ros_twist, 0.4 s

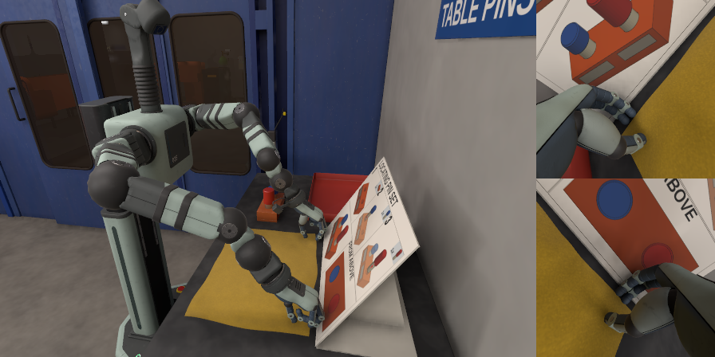R 592 -414 13, 1 1 -100, 100 1 1, 23, tips 13 21 104, 19 58 105, 5 57 105, -9 34 56. L 585 -92 12, -1 0 -100, -100 0 1, 23, tips 13 -22 104, 20 -58 105, 5 -58 105, -8 -34 55. Base. Camera 633 -906 557, -20 90 -40, 98 21 -3

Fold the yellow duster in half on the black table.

right_twist: {linear: {x: 0.000, y: 0.001, z: -0.001}, angular: {x: 0.00, y: 0.00, z: 0.00}}
right_gripper: {position: 0.021}
right_thumb: {thumb_x: 0.000, thumb_y: 0.008, thumb_z: -0.001}
right_index: {index_x: 0.000, index_y: -0.007, index_z: 0.000}
right_middle: {middle_x: 0.000, middle_y: -0.008, middle_z: -0.001}
right_ring: {ring_x: 0.000, ring_y: 0.000, ring_z: 0.000}
left_twist: {linear: {x: 0.000, y: -0.001, z: -0.001}, angular: {x: 0.00, y: 0.00, z: 0.00}}
left_gripper: {position: 0.022}
left_thumb: {thumb_x: 0.000, thumb_y: -0.007, thumb_z: 0.000}
left_index: {index_x: 0.000, index_y: 0.006, index_z: 0.000}
left_middle: {middle_x: 0.000, middle_y: 0.007, middle_z: 0.001}
left_ring: {ring_x: 0.000, ring_y: 0.000, ring_z: 0.000}
cmd_vel: {linear: {x: 0.000, y: 0.000}, angular: {z: 0.000}}
